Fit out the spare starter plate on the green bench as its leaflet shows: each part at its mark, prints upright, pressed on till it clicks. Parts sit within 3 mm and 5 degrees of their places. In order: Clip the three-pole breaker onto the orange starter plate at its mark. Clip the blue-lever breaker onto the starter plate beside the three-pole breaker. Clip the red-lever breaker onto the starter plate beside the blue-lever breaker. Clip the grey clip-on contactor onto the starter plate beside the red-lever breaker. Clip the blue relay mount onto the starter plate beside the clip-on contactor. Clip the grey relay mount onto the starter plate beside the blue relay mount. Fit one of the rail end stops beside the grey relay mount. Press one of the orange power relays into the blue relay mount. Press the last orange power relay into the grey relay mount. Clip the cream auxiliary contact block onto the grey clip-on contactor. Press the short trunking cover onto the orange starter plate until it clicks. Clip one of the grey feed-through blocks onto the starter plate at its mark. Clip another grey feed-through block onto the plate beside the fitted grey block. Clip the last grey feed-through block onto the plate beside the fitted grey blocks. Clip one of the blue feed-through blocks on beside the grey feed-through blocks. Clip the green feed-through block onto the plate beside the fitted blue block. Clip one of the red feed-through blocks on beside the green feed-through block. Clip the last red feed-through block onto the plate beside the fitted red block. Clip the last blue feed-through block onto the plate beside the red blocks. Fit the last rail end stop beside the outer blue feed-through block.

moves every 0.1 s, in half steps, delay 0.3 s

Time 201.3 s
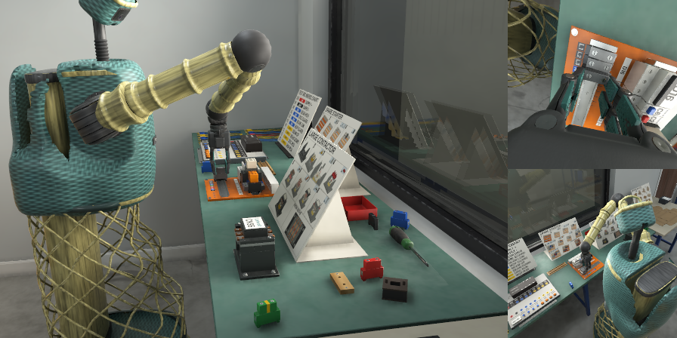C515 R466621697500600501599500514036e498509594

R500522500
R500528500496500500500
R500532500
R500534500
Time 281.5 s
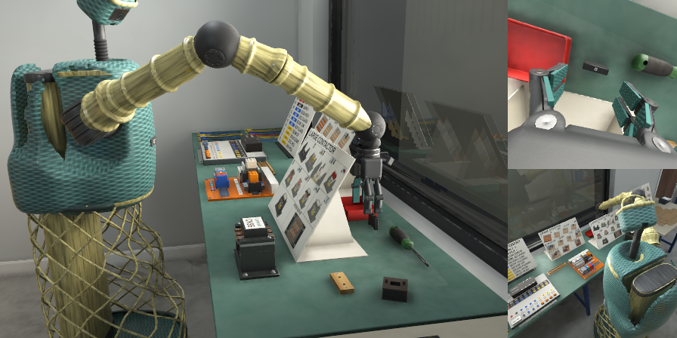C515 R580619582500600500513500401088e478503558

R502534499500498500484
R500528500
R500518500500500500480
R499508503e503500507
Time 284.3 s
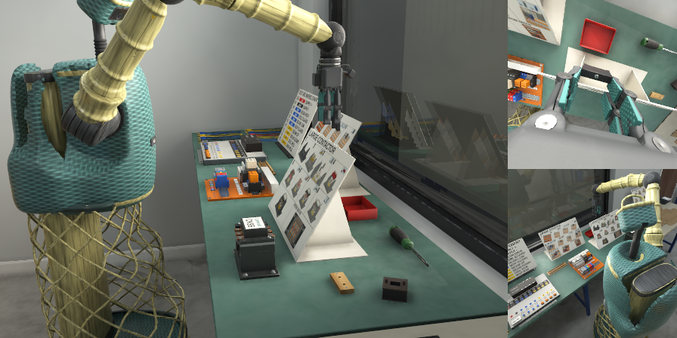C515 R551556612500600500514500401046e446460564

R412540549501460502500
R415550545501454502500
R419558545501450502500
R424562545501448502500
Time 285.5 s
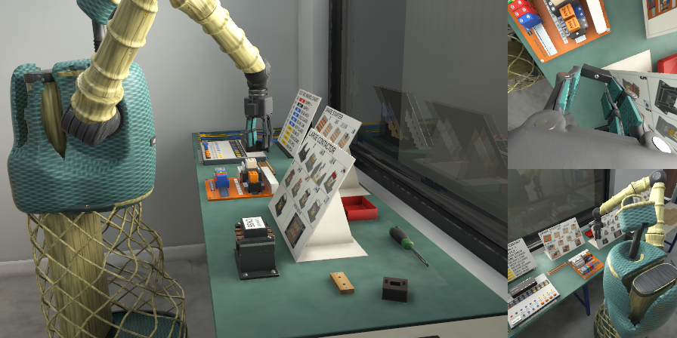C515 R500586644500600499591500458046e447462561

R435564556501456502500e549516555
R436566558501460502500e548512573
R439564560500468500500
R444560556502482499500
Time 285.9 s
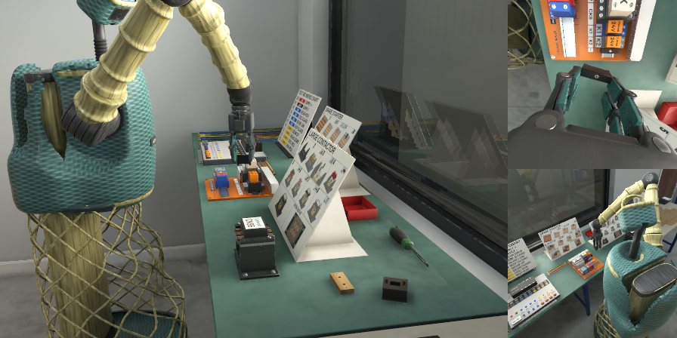C515 R485600655500600500600500495046e457466570

R452552548
R468540532
R481526517
R492512506
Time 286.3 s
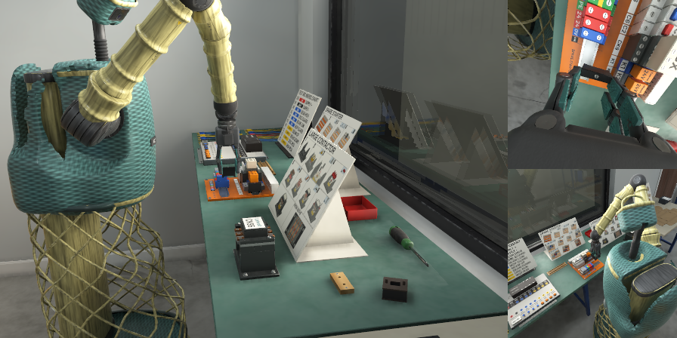C515 R473614668500600500599500515046e465468590

R498504501
hold
hold
hold
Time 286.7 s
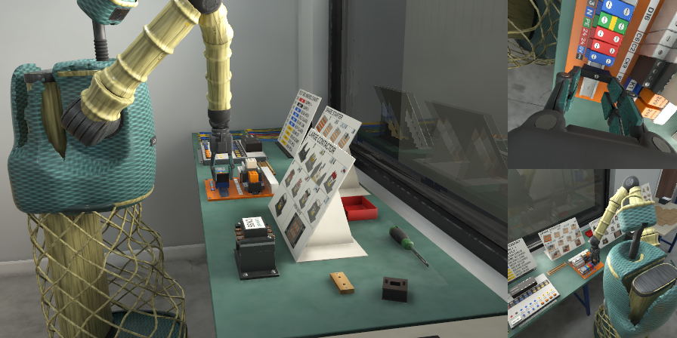C515 R469619671500600500599500514046e467468595

hold
hold
R500500500
hold
hold
R500500500
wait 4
R500504504
R498510510
R498516510
R498518510
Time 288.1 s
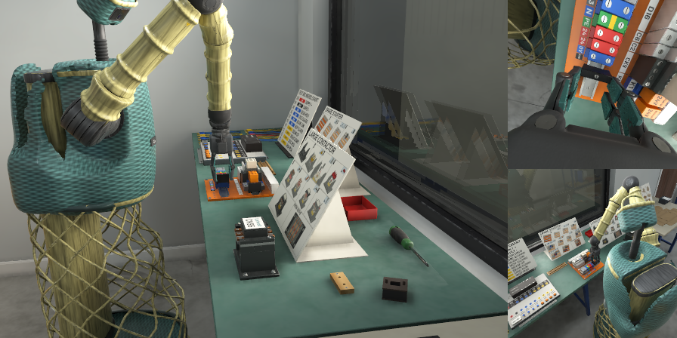C515 R469619671500600500599500514046e468469595

R499516507
R499514503
R499514503
R499518503
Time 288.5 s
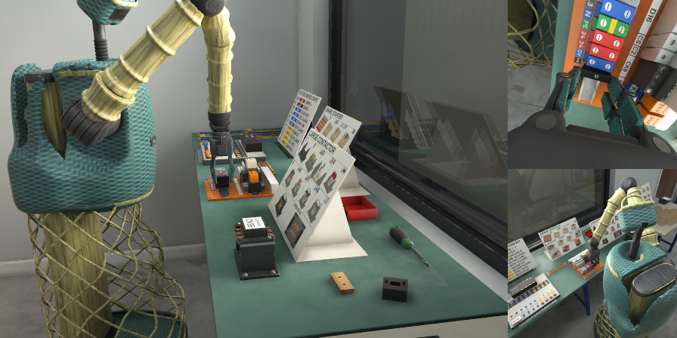C515 R469623673500600500599500514046e470470600

R500520500497500499500
R501524497496500500500
R501530497
R501534497e508510547
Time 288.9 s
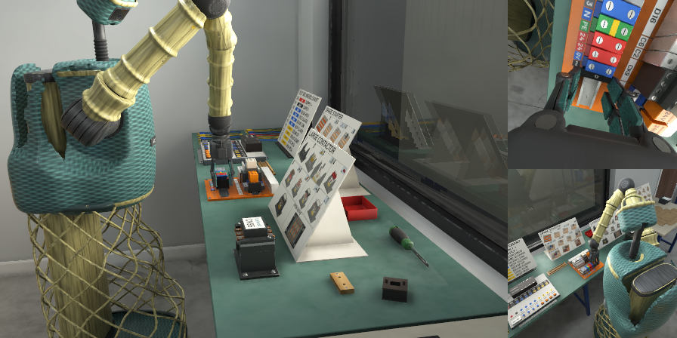C515 R469626673500600500599500514046e471471602

Re508508547
R499534498491500500500
hold
hold
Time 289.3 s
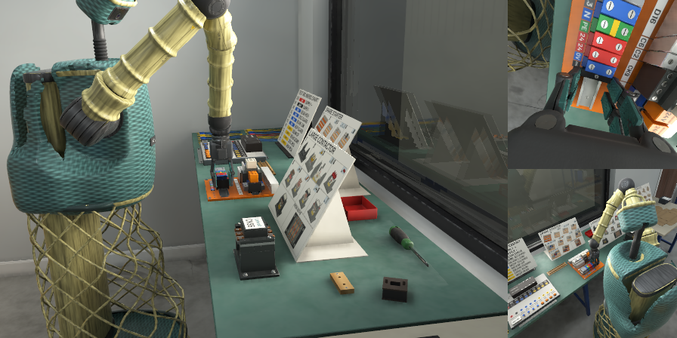C515 R469626673500600502599499515047e471471602

R500518500496500502500
R500506500500500500500
R500500500
R500496500
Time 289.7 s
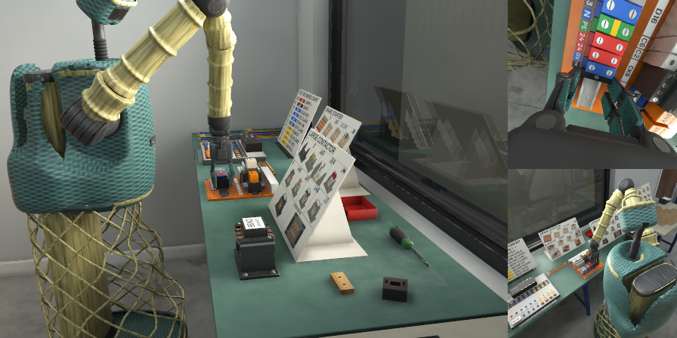C515 R469626674501600501599499515046e471471603

hold
R500494500
hold
hold
R500494500500500500515
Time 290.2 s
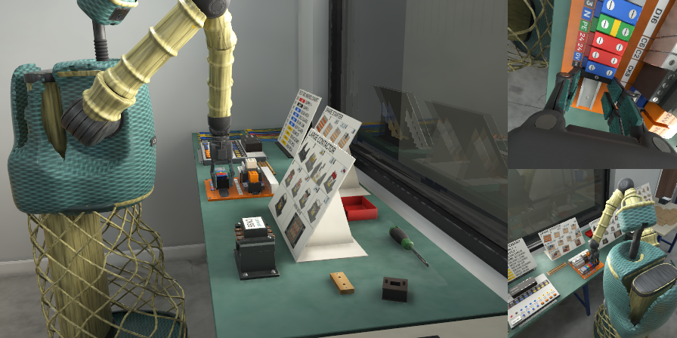C515 R469626674501600501599499515046e471471603

hold
hold
hold
hold
hold
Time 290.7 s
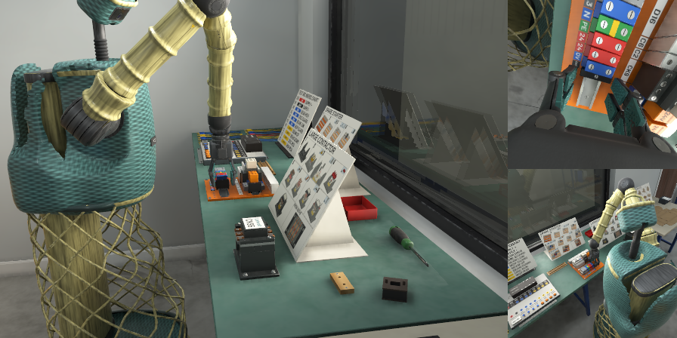C515 R469625673501600501599499515062e470470602

hold
R500490500
R499476503
R499456507
R499440513
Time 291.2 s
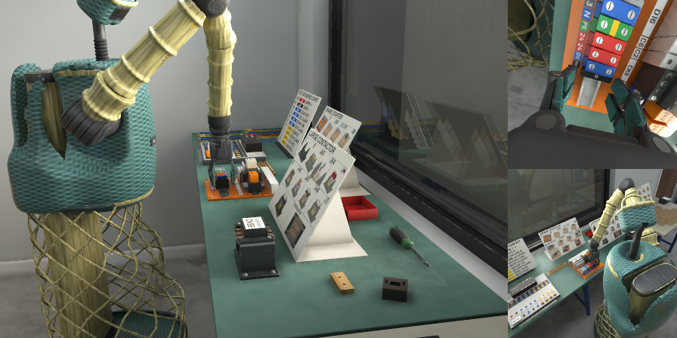C515 R469625673501600501599499515062e470470602

R502426530
R504418547500500500540
R509416558498500501540
R514420564499500503540e485486507
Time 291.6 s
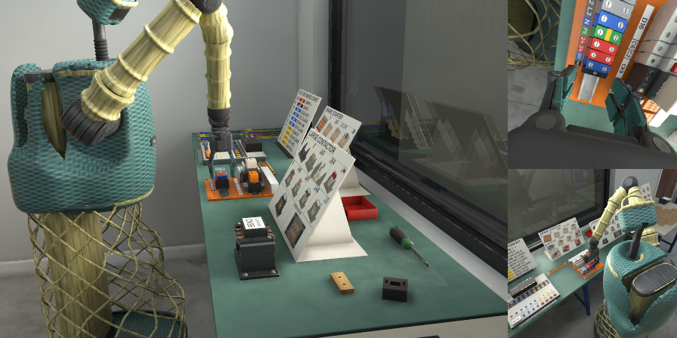C515 R469614676501600501599499515062e465466595

R522426567501500502533e492490517
R527430569500500500500
R528438566
R526448558
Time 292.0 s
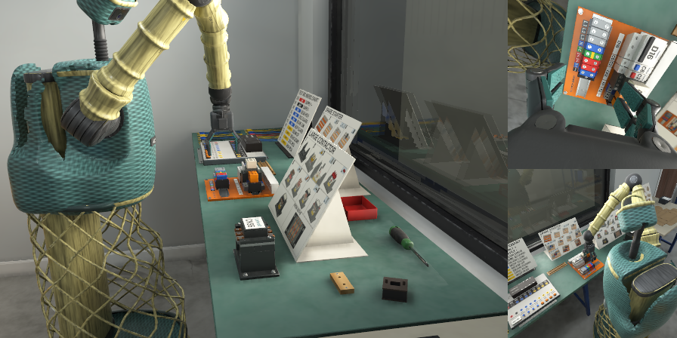C515 R472594690500600500599500515112e462463596

R519464542
R512478526
R503490512
R502496504
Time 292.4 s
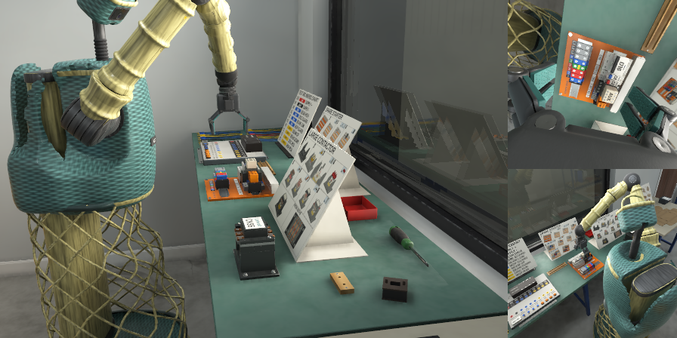C515 R477584701500600500599500514112e462462600

hold
hold
hold
hold
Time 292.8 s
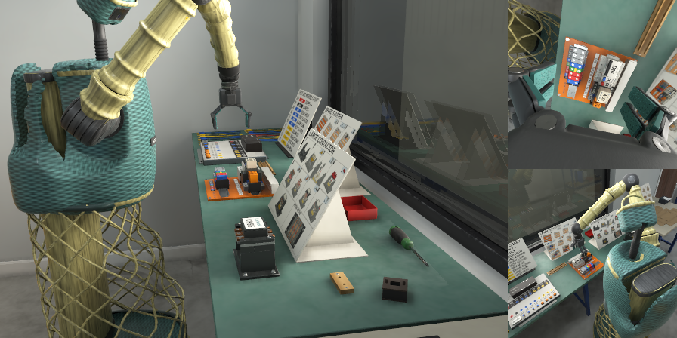C515 R477582703500600500599500514112e463462601

hold
hold
hold
hold
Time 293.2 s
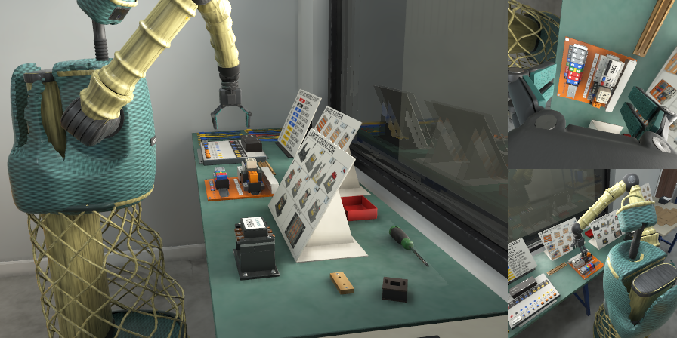C515 R478582703500600500599500514112e463462601

hold
hold
hold
hold
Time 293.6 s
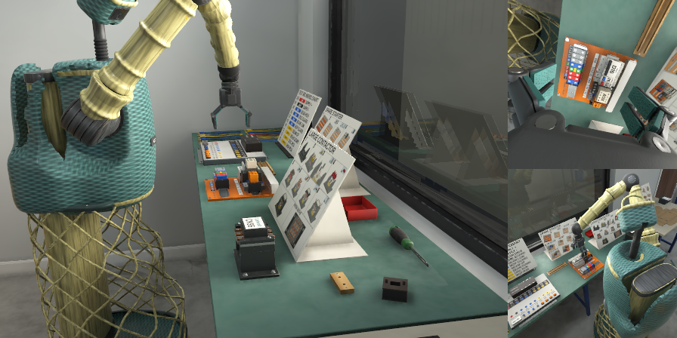C515 R478582703500600500599500514112e463462601

done
